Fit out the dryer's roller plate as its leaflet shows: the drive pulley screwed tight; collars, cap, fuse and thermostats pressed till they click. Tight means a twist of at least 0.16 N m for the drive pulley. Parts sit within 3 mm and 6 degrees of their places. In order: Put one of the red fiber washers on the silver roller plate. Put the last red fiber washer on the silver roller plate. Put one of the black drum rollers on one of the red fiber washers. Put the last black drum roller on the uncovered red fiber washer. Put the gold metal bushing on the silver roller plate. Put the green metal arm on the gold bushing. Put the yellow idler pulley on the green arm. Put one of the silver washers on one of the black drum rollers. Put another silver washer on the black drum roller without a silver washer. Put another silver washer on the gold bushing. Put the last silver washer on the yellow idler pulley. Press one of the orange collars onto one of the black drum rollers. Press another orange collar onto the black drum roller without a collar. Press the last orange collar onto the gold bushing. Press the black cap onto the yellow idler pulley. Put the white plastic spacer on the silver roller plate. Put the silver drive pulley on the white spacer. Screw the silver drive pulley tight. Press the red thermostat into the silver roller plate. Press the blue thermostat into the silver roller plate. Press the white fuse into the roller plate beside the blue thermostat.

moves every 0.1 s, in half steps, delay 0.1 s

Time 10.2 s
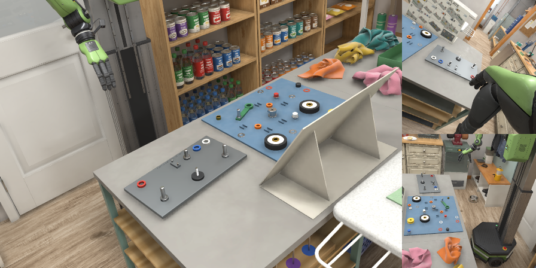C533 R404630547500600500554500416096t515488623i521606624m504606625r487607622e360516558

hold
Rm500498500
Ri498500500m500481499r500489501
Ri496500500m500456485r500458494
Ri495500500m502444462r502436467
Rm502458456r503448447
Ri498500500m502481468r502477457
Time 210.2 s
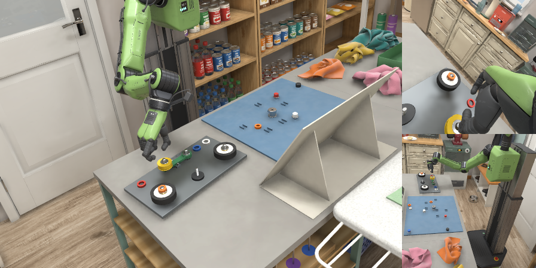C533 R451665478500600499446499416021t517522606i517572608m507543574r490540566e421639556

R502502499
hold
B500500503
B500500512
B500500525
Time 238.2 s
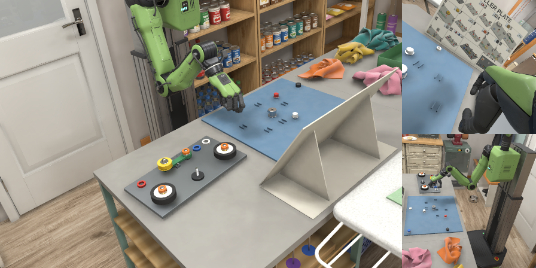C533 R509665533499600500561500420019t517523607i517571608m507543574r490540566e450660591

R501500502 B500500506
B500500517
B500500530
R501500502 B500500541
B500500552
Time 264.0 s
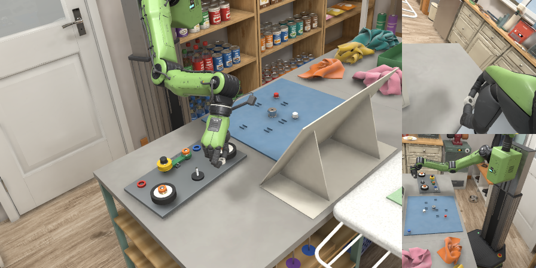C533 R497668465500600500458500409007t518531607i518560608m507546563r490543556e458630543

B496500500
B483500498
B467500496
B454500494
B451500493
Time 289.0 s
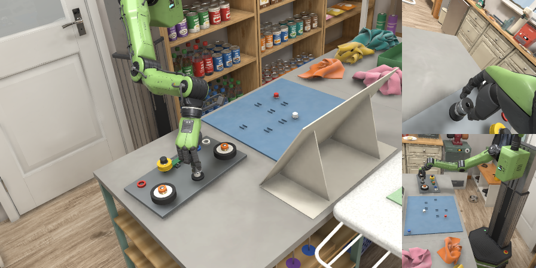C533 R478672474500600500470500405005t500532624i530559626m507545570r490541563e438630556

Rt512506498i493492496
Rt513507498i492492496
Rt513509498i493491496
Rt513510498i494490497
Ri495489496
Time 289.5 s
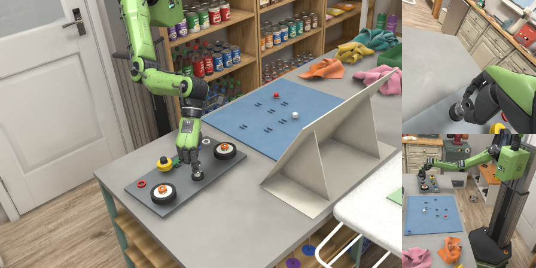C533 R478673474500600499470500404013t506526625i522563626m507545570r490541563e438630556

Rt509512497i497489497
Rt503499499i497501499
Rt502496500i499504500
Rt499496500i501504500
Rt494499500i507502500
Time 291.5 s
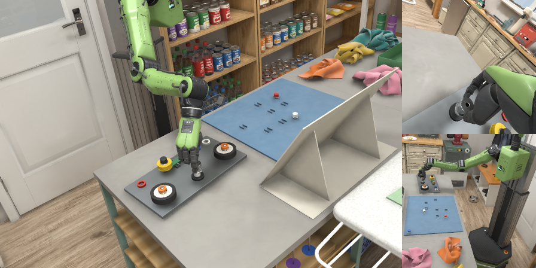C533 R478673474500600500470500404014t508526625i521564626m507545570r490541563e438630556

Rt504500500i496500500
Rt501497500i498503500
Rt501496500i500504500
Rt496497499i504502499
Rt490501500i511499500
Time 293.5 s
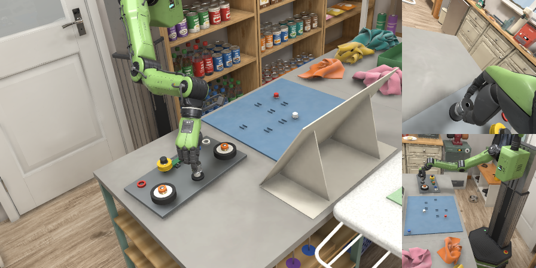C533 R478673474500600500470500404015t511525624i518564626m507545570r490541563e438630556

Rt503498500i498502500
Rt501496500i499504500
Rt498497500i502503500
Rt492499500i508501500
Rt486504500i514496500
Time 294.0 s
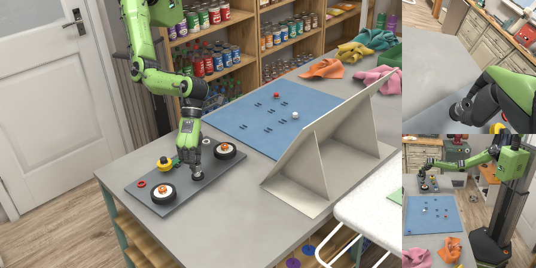C533 R478673474500600500470500404020t514521625i515568626m507545570r490541563e438630556

Rt485508500i515493500
Rt490509500i510492500
Rt498510500i501491499
Rt506511499i494489497
Rt509512499i492488497
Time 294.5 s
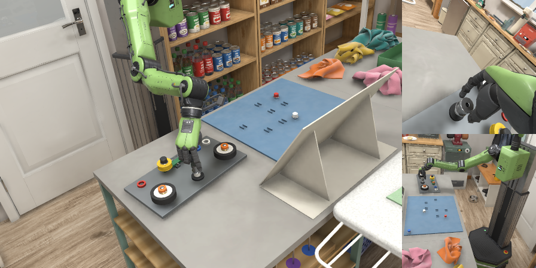C533 R478673474500600500470500405008t498530625i532560626m507545570r490541563e438630556

Rt510507499i494491497
Rt511506499i495492497
Rt511506499i494492496
Rt512507499i494492497
Rt512508498i493492496
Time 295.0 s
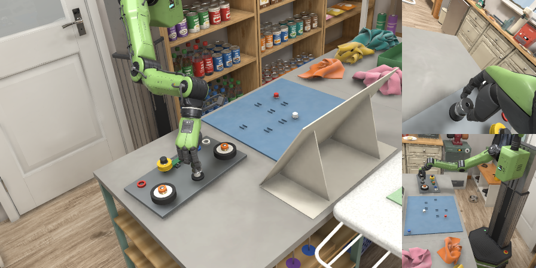C533 R478673474500600500470500404008t502529624i527560626m507545570r490541563e438630556

Rt513509498i493491497
Rt513510497i493491496
Rt512511497i494489496
hold
Rt504499500i497501500
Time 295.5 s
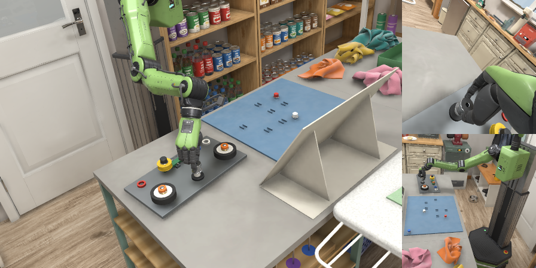C533 R478673474500600500470500404015t511525625i518565626m507545570r490541563e438630556

Rt501497500i499504500
Rt500496500i501504500
Rt495498500i506502500
Rt488502500i511498500
Rt484506500i515494500
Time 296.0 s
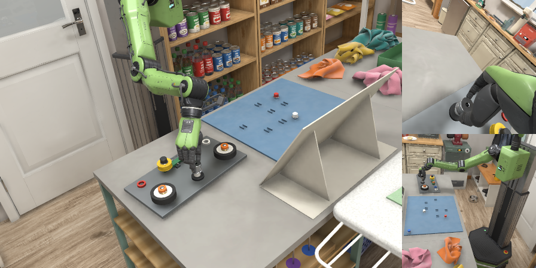C533 R478673474500600500470500404021t512521625i519569626m507545570r490541563e438630556

Rt486508500i512492500
Rt495509499i505492499
Rt504511499i497490498
Rt509512499i493488497
Rt511507500i494491498
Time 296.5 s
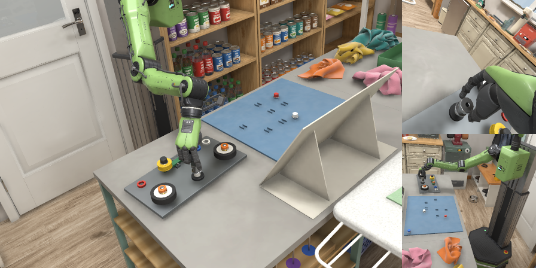C533 R478673474500600500470500405006t498531624i531559625m507545570r490541563e438630556

Ri494491498
Rt511506499i494492497
Rt511507499i493492497
Rt512507498i493492496
Rt513508498i493492496
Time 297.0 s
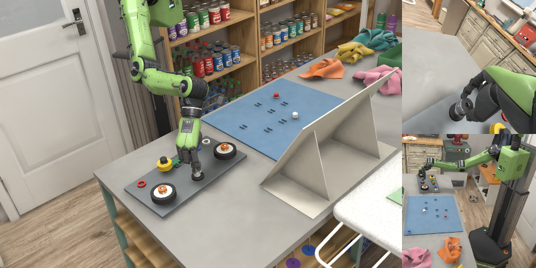C533 R478672474500600499470500404009t503528625i526561626m507545570r490541563e438630556

Rt513509497i493491496
Rt512511497i494490496
Rt510512497i495489497
Rt504500500i496500500
Rt502498500i498503500
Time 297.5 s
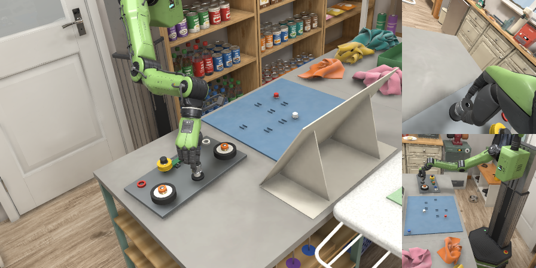C533 R478673474500600500470500404015t513525625i517565626m507545570r490541563e438630556

R500500500t501496500i500504500
Rt497497500i503503500
Rt491500500i509500500
Rt485505500i514495500
Rt485508500i515492500
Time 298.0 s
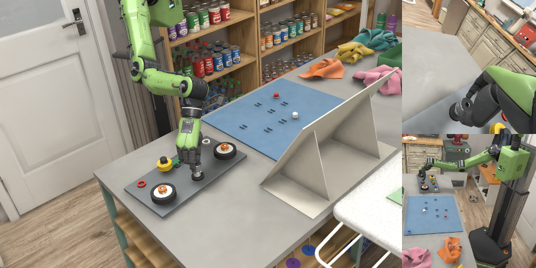C533 R478673474500600500470500405021t511521625i518569626m507545570r490541563e438630556

Rt491509499i508492499
Rt500510499i500491498
Rt508512499i494489497
Rt509511499i493488497
Rt510507500i494491498
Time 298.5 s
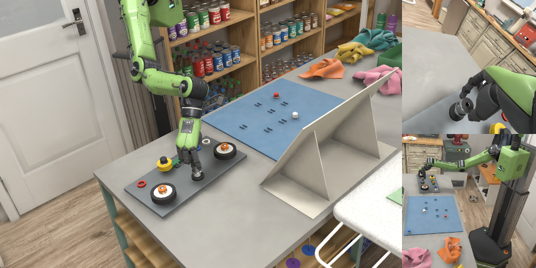C533 R478673474500600500470500405005t499532624i530559625m507545570r490541563e438630556

Rt510506500
Rt511506499i493492496
Rt512507498i493492496
Rt513507498i492492496
Rt513509498i493491497
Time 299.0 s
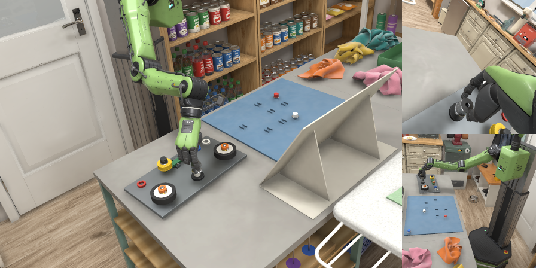C533 R478673474500600500470500404010t503528624i525562626m507545570r490541563e438630556

Rt513510498i494490497
Rt511512497i495489496
Rt509512497i497489497
Rt504499499i498502499
Rt502496500i500504500
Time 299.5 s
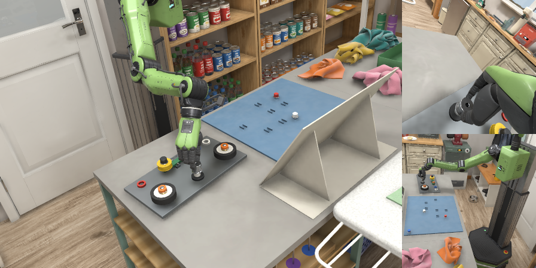C533 R478673474500600500470500404015t513524625i515565626m507545570r490541563e438630556

Rt499497500i501504500
Rt493499500i506502500
Rt487503500i513498500
Rt484507500i515493500
Rt488509500i511492500
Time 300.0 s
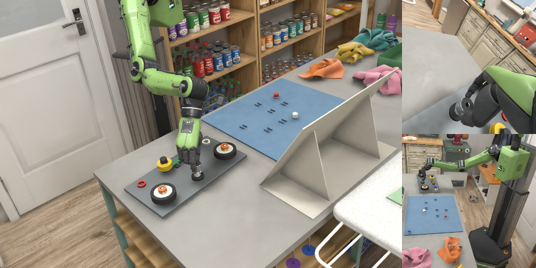C533 R478673474500600500470500405019t505523625i525567626m507545570r490541563e438630556

Rt497509500i503491499
Rt505511499i496489498
Rt509512499i493488497
Rt510507500i494491498
Rt510507500i494492497
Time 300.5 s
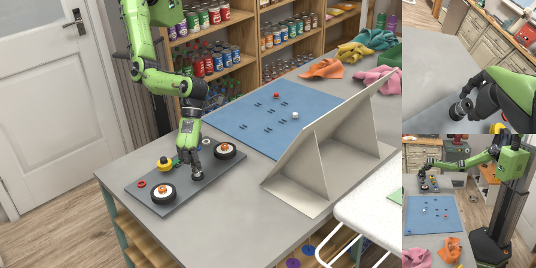C533 R478673474500600500470500405005t499532624i530558626m507545570r490541563e438630556

Rt511506499i494492497
Rt511507498i493492496
Rt513507498i493492496
Rt513508498i493492496
Rt513510498i493491497
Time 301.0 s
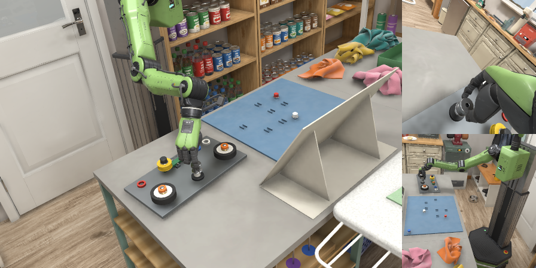C533 R478673474500600500470500404011t503528624i525562626m507545570r490541563e438630556

Rt512511497i494490497
Ri496489497
Rt504500499i497500499
Rt502497500i499503500
Rt500496500i499504500
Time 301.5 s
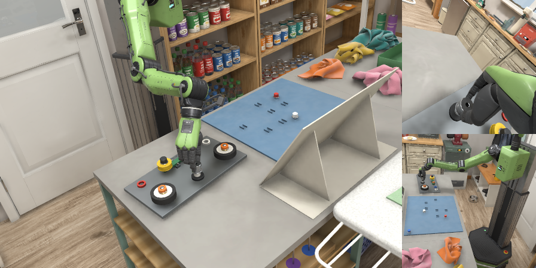C533 R478673474500600500470500404016t514524625i516565626m507545570r490541563e438630556

Rt496498500i504503500
Rt489501500i510499500
Rt485506500i515495500
Rt486508500i514492500
Rt493509499i507492499
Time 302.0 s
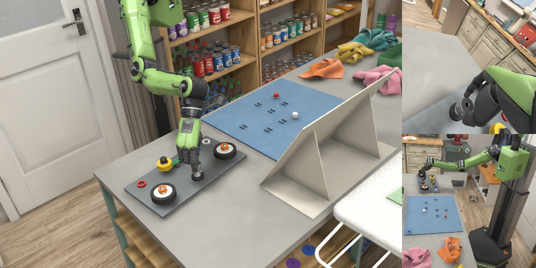C533 R478673474500600500470500405018t505523625i525567626m507545570r490541563e438630556

Rt502510499i499490498
Rt508512499i493488497
Rt510508500
Rt510507500i494492498
Ri494492497
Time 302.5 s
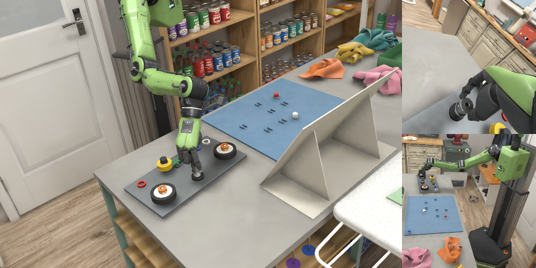C533 R478673474500600500470500405005t500532624i530558626m507545570r490541563e438630556

Rt511506499i493492497
Rt512507498i492492496
Rt513507498i492492496
Rt513509497i493491496
Rt512511498i494490497
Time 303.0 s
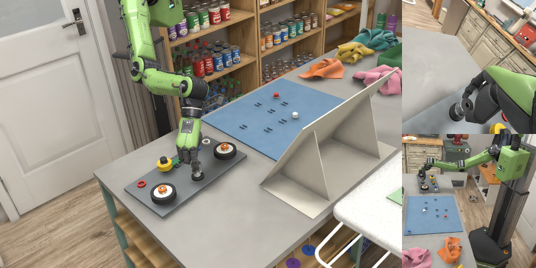C533 R478673474500600500470500404012t504527624i523562626m507545570r490541563e438630556

R501500502t511512497i496489497
Rt506501500i496500500
Rt503498500i498502500
Rt501496500i499504500
Rt498497499i502503499
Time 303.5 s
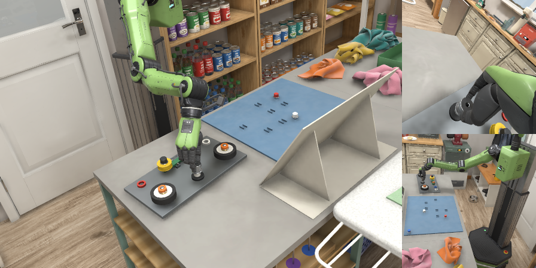C533 R478673474500600500470500404017t514524625i515566626m507545570r490541563e438630556

Rt492499500i508501500
Rt486504500i513496500
R500500500t485508500i515493500
Rt490509500i510492500
Rt499510500i502491499
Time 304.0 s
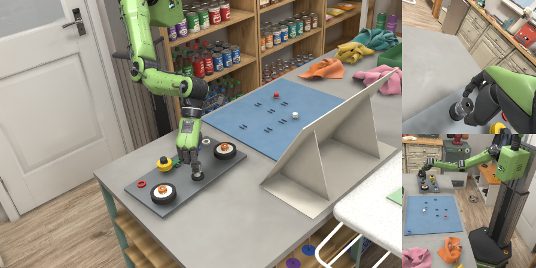C533 R478673474500600500470500405013t499526625i530564626m507545570r490541563e438630556

Rt506511500i495489498
Rt509511499i492488497
Rt510507499i494491497
Rt510506499i494492497
Rt511506499i494492496
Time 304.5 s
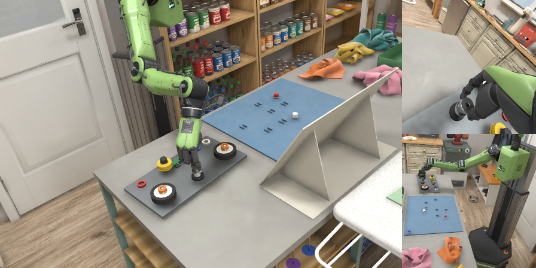C533 R478673474500600500470500405005t500532625i529559626m507545570r490541563e438630556

Rt512506499i493492497
Rt512507498i493492496
Rt513509498i493491497
Rt512510497i493490496
Rt511511497
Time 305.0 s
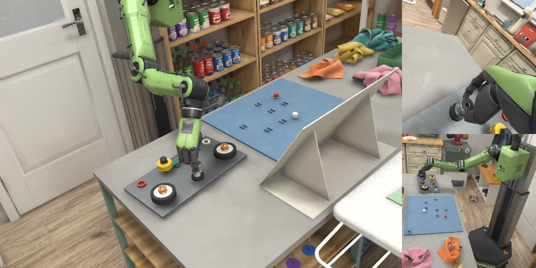C533 R478673474500600500470500404013t507526625i521564626m507545570r490541563e438630556

Rt510512497i497489496
Rt504500500i498501500
Rt502497500i499504500
Rt500496500i500504500
Rt495498500i505502500
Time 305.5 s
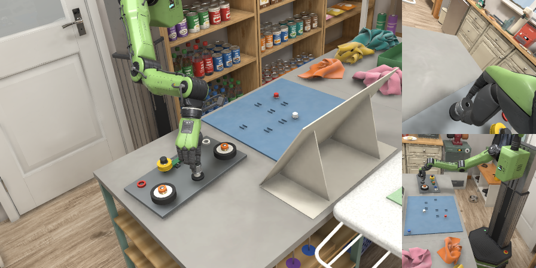C533 R478673474500600500470500404017t515523625i516567626m507545570r490541563e438630556

Rt488502500i511498500
Rt484506500i515494500
Rt486508500i513492500
Rt495509500i505492499
Rt504511499i497490498
